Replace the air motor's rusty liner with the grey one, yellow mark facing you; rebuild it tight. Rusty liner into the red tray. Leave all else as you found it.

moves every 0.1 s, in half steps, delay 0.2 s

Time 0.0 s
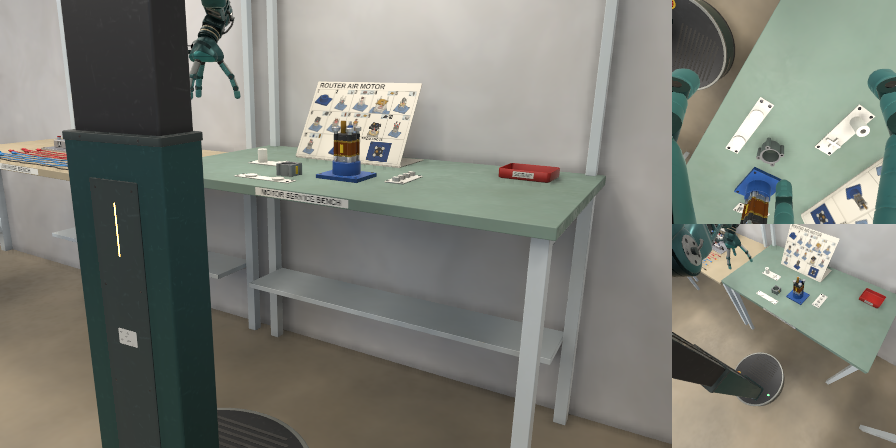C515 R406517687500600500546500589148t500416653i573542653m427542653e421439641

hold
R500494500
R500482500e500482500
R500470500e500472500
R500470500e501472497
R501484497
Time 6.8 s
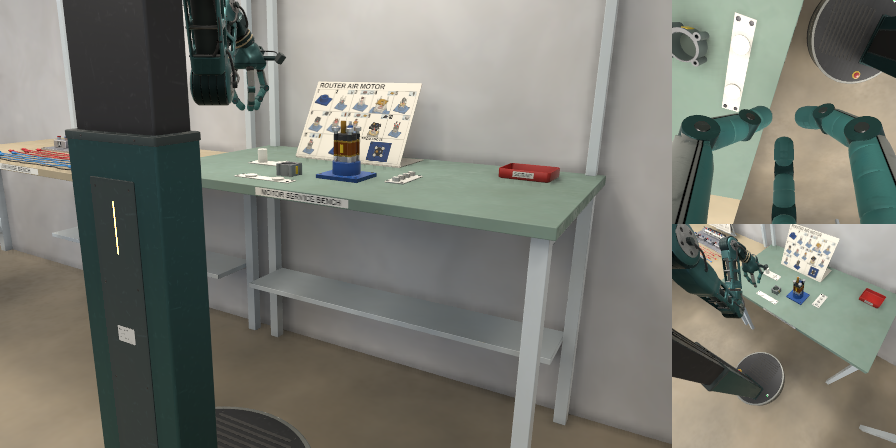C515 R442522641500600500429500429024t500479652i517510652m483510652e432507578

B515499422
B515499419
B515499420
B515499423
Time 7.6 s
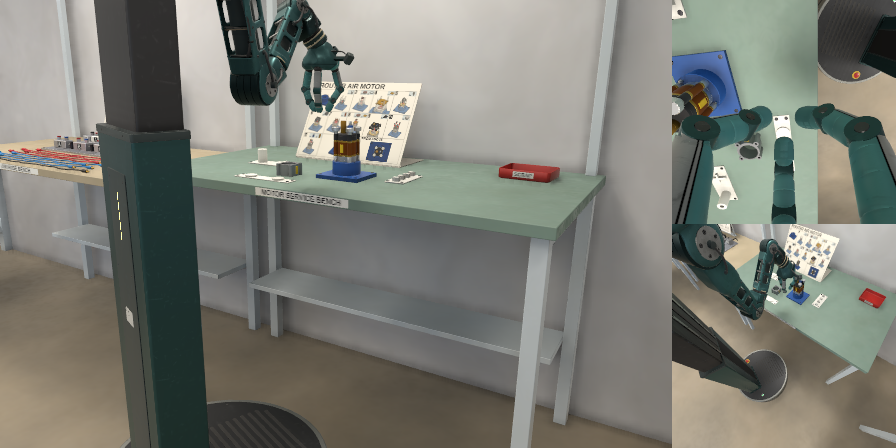C515 R493522631500600500406500466024t500479652i517510652m483510652e455507579

B505500472
B502500486
R496500501
hold
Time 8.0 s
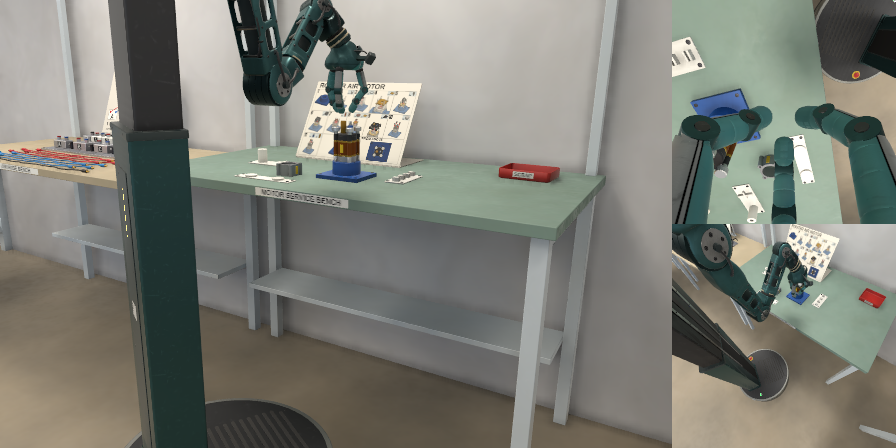C515 R505522624500600500402500478024t500479652i517510652m483510652e462507577

hold
hold
hold
R502500512500498500500
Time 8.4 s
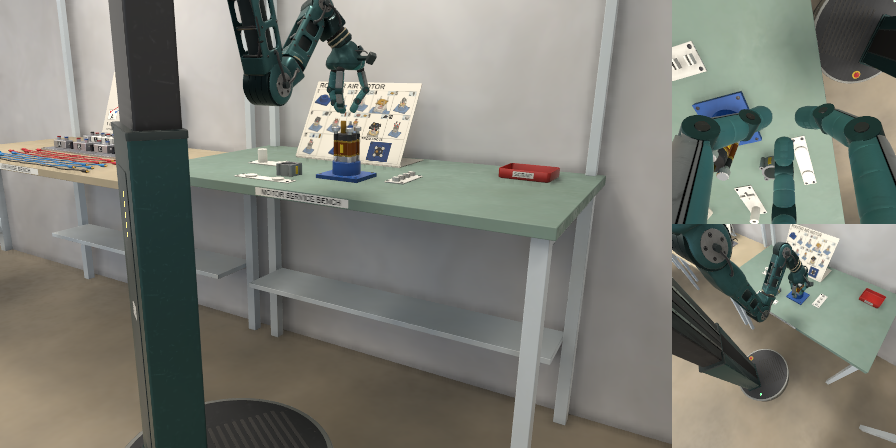C515 R506522624500600500402500479024t500479652i517510652m483510652e462507577

R501500527500496500500
R499500553500492500500
R501500578500488500500
R502500601500484500500
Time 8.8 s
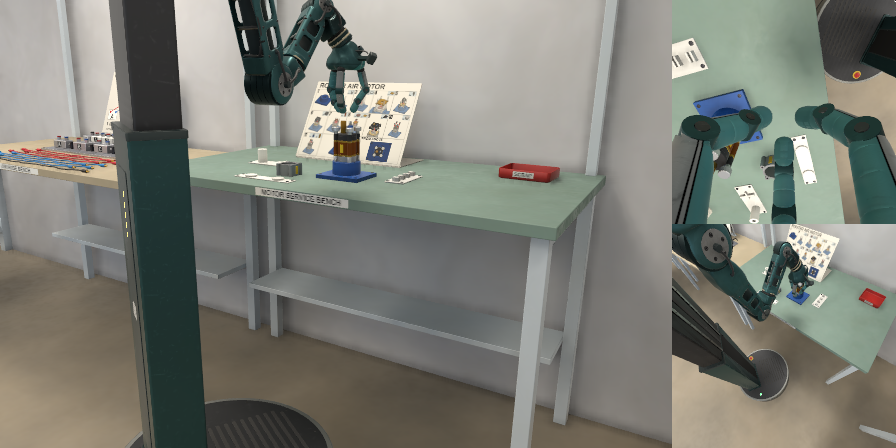C515 R506522626500600500402500478024t500479652i517510652m483510652e463506579

R501500616500482500500
R501498622502482499500
R500498620502482499500
R500498608502484499500
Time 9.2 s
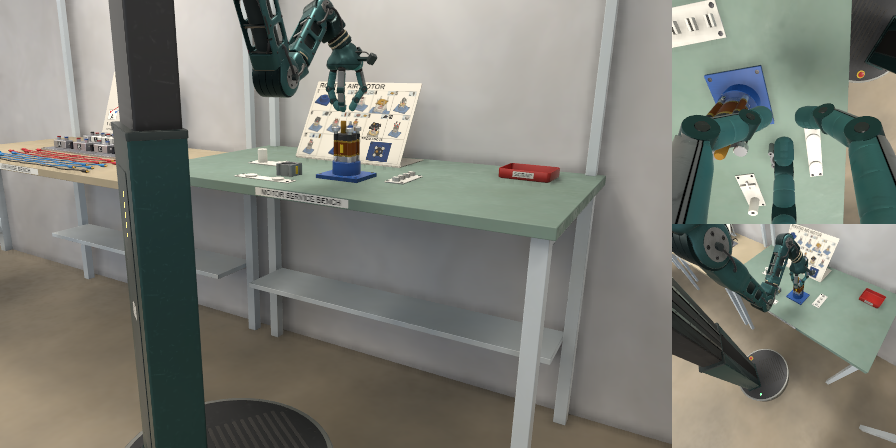C515 R506522645500600499405499468024t500479652i517510652m483510652e466502591

R499498593502486499500
R501500567502490499500
R501500542502494499500
R501500516
